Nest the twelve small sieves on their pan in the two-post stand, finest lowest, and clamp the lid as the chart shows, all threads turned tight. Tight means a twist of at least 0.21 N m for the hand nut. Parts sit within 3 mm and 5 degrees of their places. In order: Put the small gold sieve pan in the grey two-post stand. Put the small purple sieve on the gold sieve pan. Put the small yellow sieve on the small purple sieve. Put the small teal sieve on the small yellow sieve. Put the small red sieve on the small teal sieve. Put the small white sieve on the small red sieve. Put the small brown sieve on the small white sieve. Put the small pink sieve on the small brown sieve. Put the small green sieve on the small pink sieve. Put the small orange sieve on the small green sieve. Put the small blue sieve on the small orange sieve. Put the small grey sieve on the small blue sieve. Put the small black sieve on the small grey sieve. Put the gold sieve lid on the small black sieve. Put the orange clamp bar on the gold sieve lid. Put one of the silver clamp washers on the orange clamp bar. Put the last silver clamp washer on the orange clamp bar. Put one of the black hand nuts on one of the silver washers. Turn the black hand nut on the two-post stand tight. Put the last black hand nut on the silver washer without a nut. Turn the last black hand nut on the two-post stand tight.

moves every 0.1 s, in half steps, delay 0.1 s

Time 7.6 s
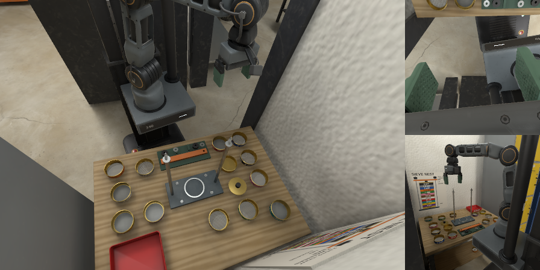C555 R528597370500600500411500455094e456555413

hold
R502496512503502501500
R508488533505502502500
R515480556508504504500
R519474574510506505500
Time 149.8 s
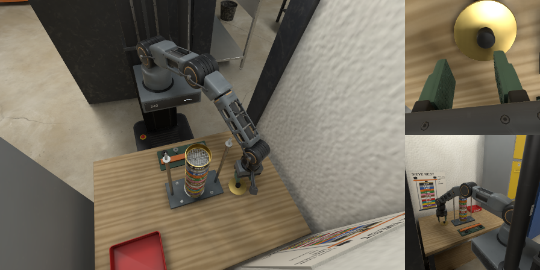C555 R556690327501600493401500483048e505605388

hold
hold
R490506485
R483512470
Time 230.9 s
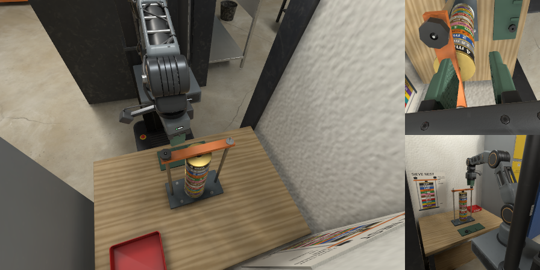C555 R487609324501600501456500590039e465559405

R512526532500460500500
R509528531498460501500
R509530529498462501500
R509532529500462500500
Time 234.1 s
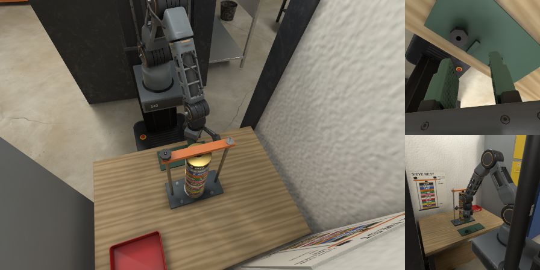C555 R503679365500600500464500407039e477560408

R508546522500462500500
R508540521500466500500
R506532517500472500500
R503522509499482498500
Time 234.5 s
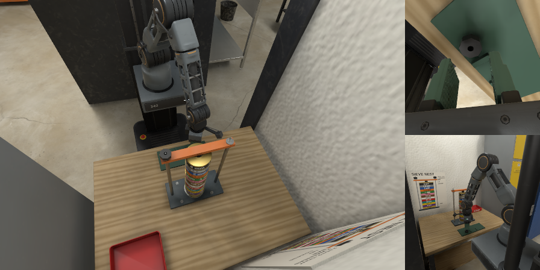C555 R504688370500600500490500400039e482564404

R501510504499492498500
hold
hold
R499516496500498500500
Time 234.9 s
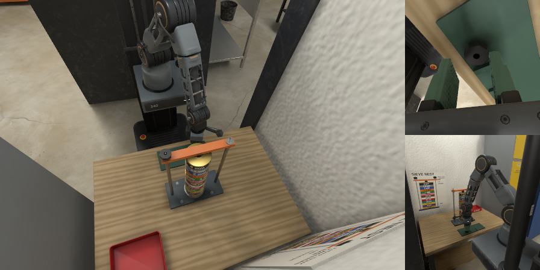C555 R505691371500600499499499400039e484566403

R499532492503496501500
R499540492
R499536496
R500522500
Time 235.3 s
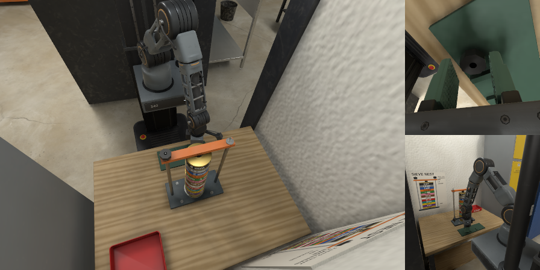C555 R505696370500600501501501400039e486570399

R500508500
hold
R498500501500500500461
hold
hold
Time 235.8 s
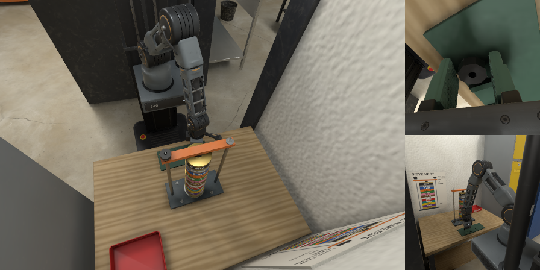C555 R505699370500600500501500400039e487572397

hold
hold
hold
R500498500
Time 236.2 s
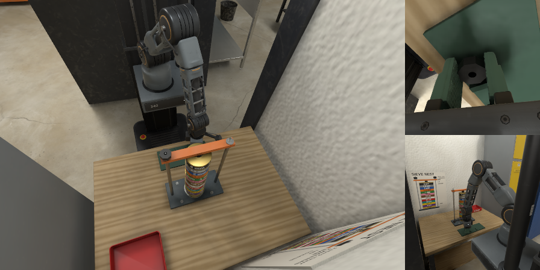C555 R505699370500600500501500400029e487572397

R500488500
R500474500
R500454500
R500438500
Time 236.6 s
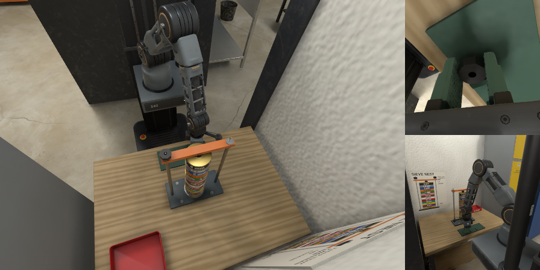C555 R505697370500600500501500400029e486570399

R500428500
R500434500
R502458499
R500486500
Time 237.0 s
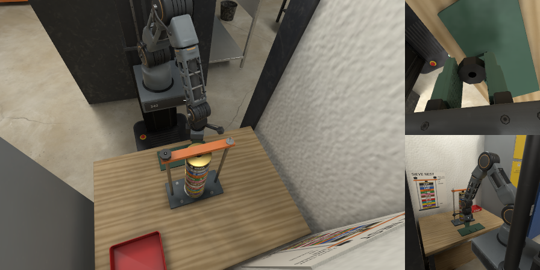C555 R505683370500600500501500400029e480562407

hold
hold
R507476491500490500500
R515452482499478498500
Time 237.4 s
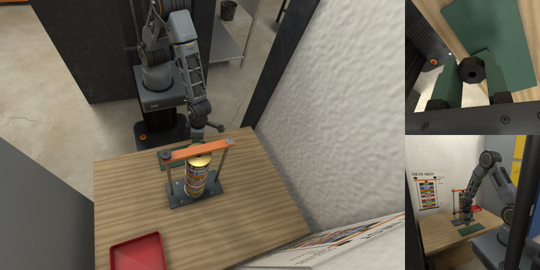C555 R505681370500600500501500400029e480561408

R519430476499468498500
R522422473500464500500
R525414469500462500500
R527414469500462500500
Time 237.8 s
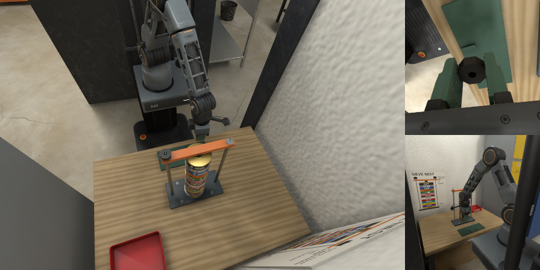C555 R508668365500600500521500402029e476557413

R526414467500460500500
R524416468500460500500
R527416469499462498500
R527416469501462497500
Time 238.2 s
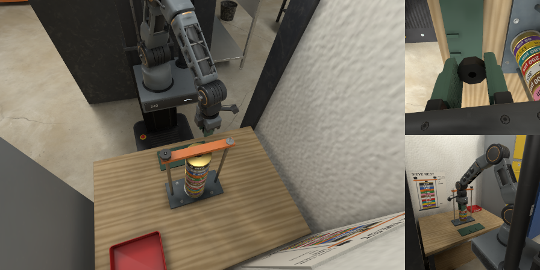C555 R513650358500600500548500412029e474554417

R526418467502460499500
R526418467500460500500
R526420467500462500500
R526422467500462500500
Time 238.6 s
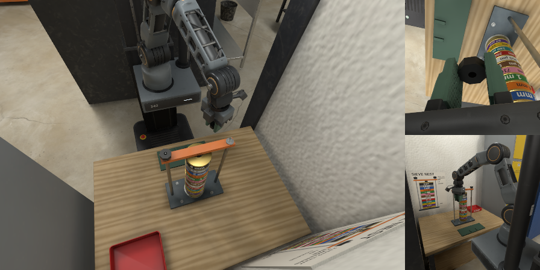C555 R519632352501600501571500429029e474554417

R526426461502460499500
R524428457502460499500
R522436449500462500500
R516446441499462498500
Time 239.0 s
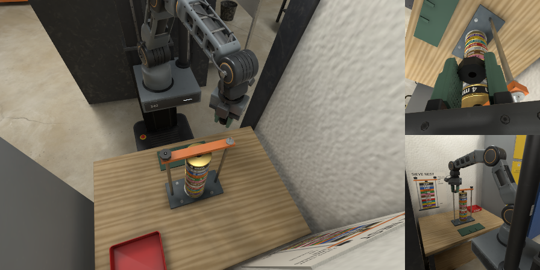C555 R524616344501600502588500452029e477557413

R511460432499464498500
R505478428500468500500
R502500442500478500500
R499516462500488500500
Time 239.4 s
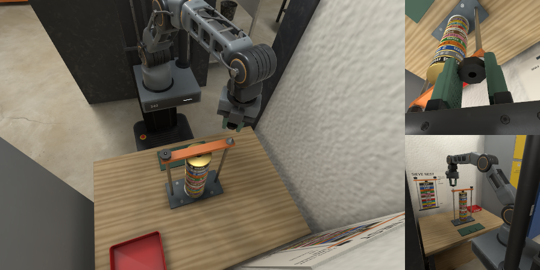C555 R527606331501600502597500477029e482566401

R498514484
R500506494
hold
hold
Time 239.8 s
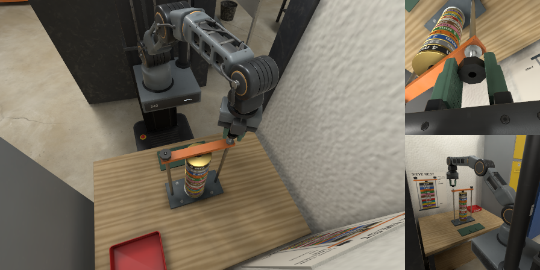C555 R526609326500600502598500482029e484570397

R500508500
R499516498
R499516498
R500514500
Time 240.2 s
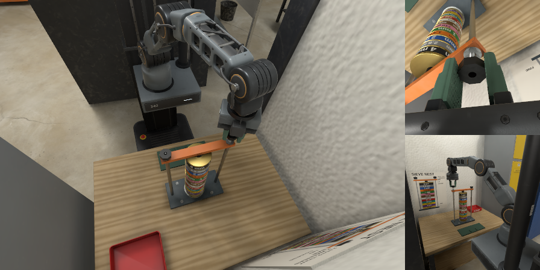C555 R526611325500600502598500482029e484570397

R500514500
R500514500
R500512500
R500508500
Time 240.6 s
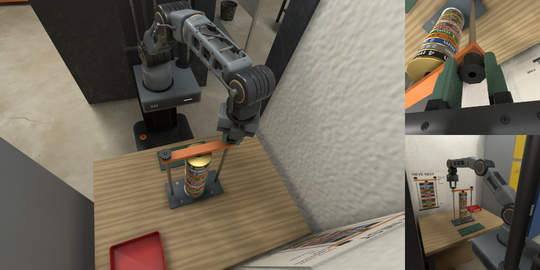C555 R526614325500600502598500482029e484570397

hold
hold
R499504498500544500500
R500504500501588502500
R500504500499608503500
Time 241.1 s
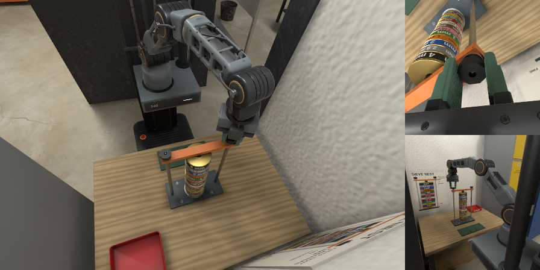C555 R526614326501600502596500471029e483570397

R500504500501612502500
R499504498501612504500
R499504498501612504500
R501504497501612504500
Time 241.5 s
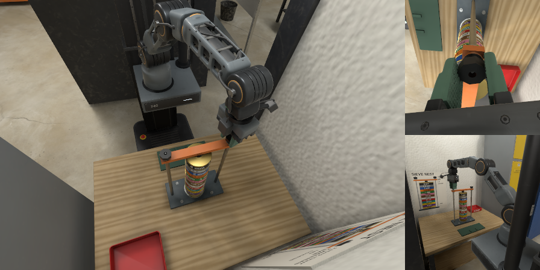C555 R526614326501600501547500412029e483570398

R501504497501614504500
R501504497503614503500
R501504497503612501500
R501504497501612502500
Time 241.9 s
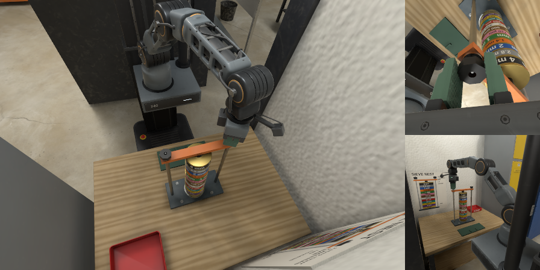C555 R526614326501600501469501405029e483570398

R501504497501612502500
R501504497503614501500
R501504497503612501500
R501504497501612504500
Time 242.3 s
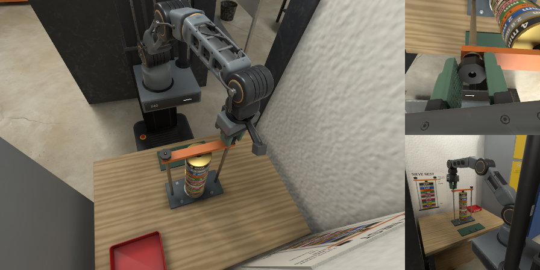C555 R526614326501600501410501456029e483569398

R501504497501612504500
R499504496501614502500
R499504496501612502500
R499504496501612504500
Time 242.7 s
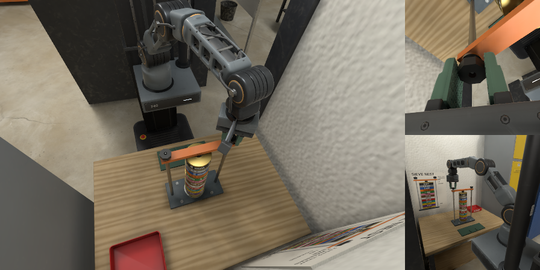C555 R527614326501600501406501534029e483570398

R499504496501612504500
R499504498501612504500
R499504498501614504500
R499504498501614504500
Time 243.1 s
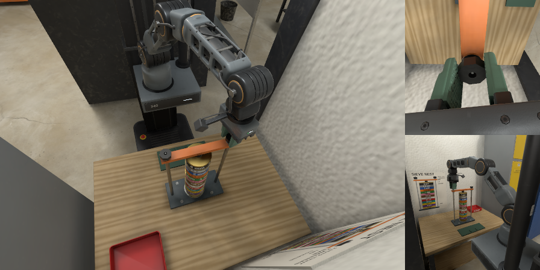C555 R527614326501600501459500591029e483570398

R499504498501612504500
R499504498503612503500
R499504498503604501500
R499504498501568502500
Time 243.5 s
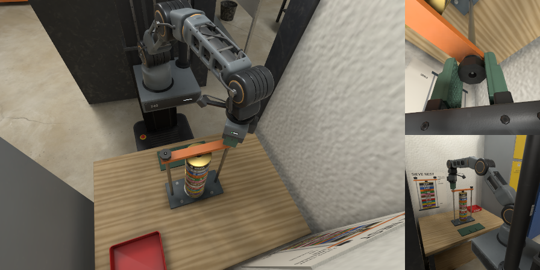C555 R527614326501600501538499593029e483570398

hold
hold
hold
R499504498503500501515
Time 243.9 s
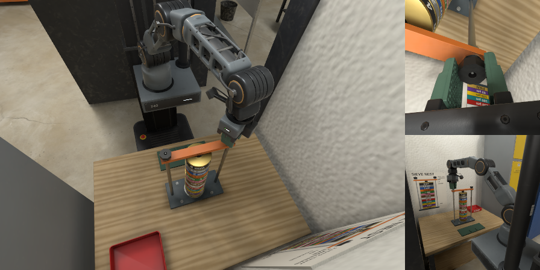C555 R527614326501600501563499577029e483570398

R499504498501500502510
hold
hold
hold
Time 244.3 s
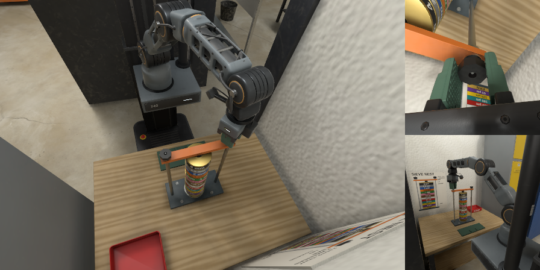C555 R527615325500600501563499577035e484570397

hold
R500498500499478498500
R500500500501436497500
R498500501501404497500
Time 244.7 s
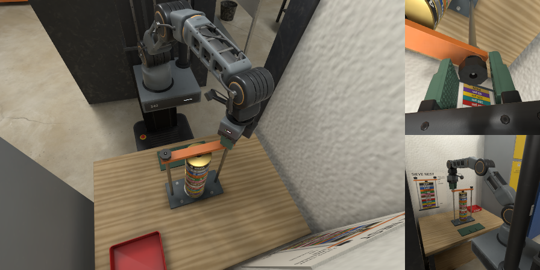C555 R527615325501600501554499584039e483570397

R500500500499392498500
R500500500499392498500
R500500500499392498500
R500500500499392498500
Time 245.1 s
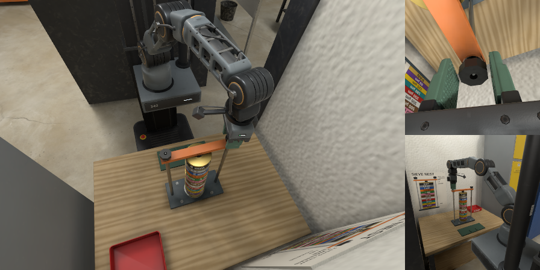C555 R526615325501600502480499598039e483570397

R500500500499392498500
R500500500499392498500
R500500500499392498500
R500500500499392498500
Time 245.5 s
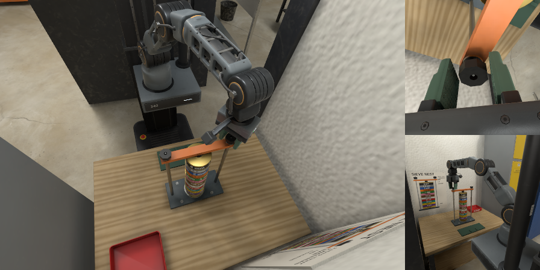C555 R527615325500600501417500555039e483570397

R500500500499392498500
R500500500499392498500
R500500500499392498500
R500498500499392498500
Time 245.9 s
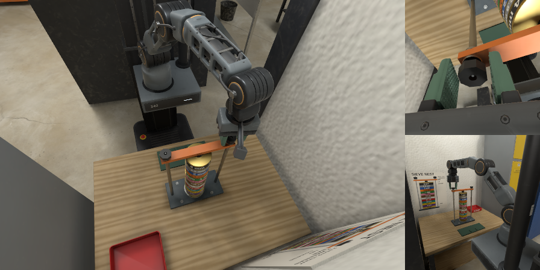C555 R527615325501600501402501480039e483570397

R500500500499392498500
R500500500499390498500
R498500501499392498500
R500500500499392498500
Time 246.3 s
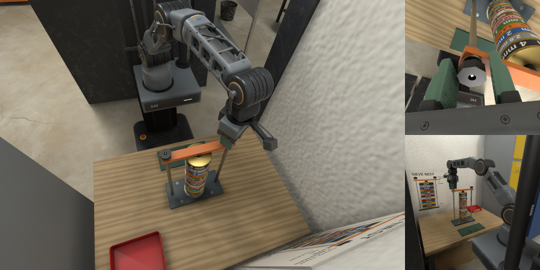C555 R527615325501600501445501416039e483570398

R500500500500394500500
R500500500500392500500
R500500500499392498500
R500500500501390497500
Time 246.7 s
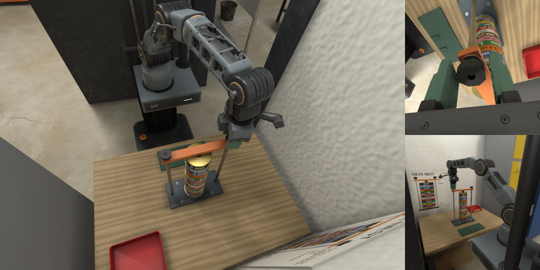C555 R527615325500600501519501402039e484570397

R500500500499392498500
R500500500499392498500
R498500501499392498500
R500500500499392498500
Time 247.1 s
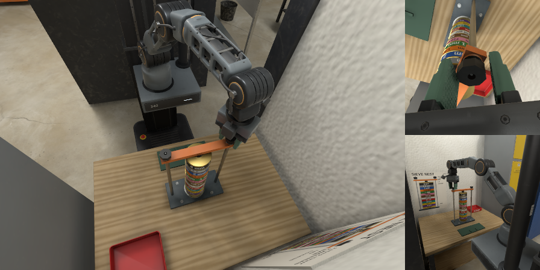C555 R527615326500600501583500445039e483570397

R499500498499392498500
R500498500499416498500
R500500500499456498500
R500500500
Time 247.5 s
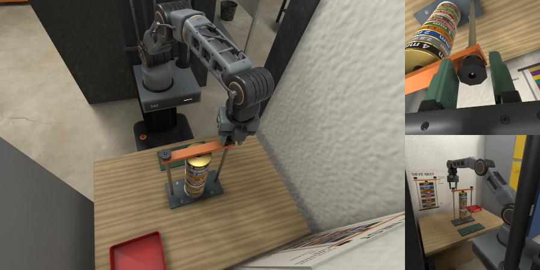C555 R526615325500600501600499508039e483570397

hold
R500500500500500500461
R500500500
hold
hold
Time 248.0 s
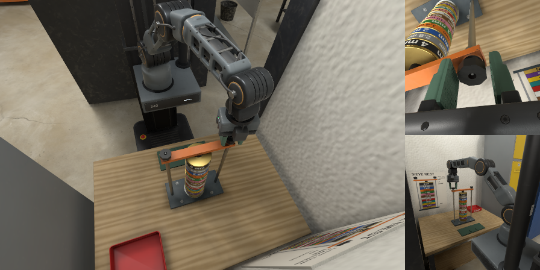C555 R527615325501600501599499510038e483570397

hold
hold
R500500500501524502500
R500500500501566502500
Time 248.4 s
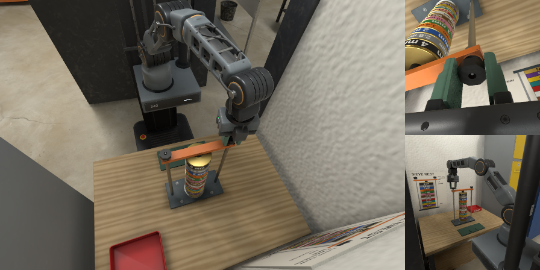C555 R526615325501600501600499509029e483570397

R500500500501598502500
R500500500501608502500
R500500500501608504500
R500500500501608504500
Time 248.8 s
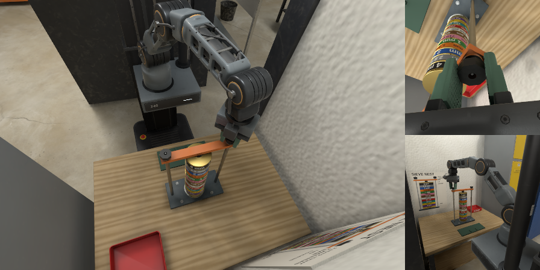C555 R526615325501600501583499444029e483570398

R500500500501608504500
R502500499501608504500
R502500499503608503500
R502500499503610501500
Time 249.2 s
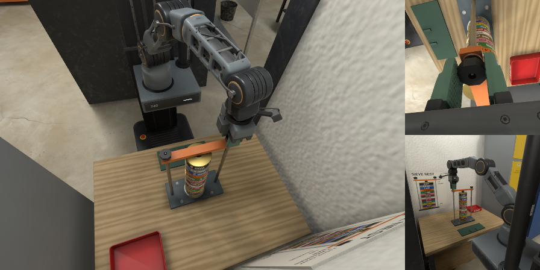C555 R526615326501600501519501402029e483569398

R501500497503608501500
R501500497503608501500
R501500497503608501500
R501500497501608502500
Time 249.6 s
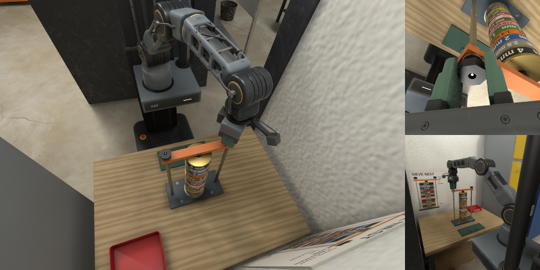C555 R526615326501600501443501418029e483569398

R501500497501608502500
R501500497501608502500
R500500496501608504500
R500500496501608504500
